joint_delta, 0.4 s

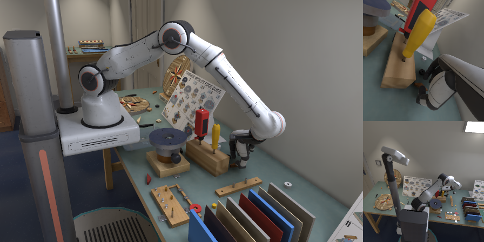R joints 46 55 78 11 89 -164, 531 -306 839, 2 8 -100, 29 95 8, 11, tips 24 44 155, 25 90 156, 9 61 105, -14 57 94, -30 55 85. Torso joints 574. Base. Camera -112 -1015 1434, 43 80 -41, 89 -45 4

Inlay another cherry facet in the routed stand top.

R499513497509492494501t500499499i500500500m499500500r500500499l500500500 B500500500
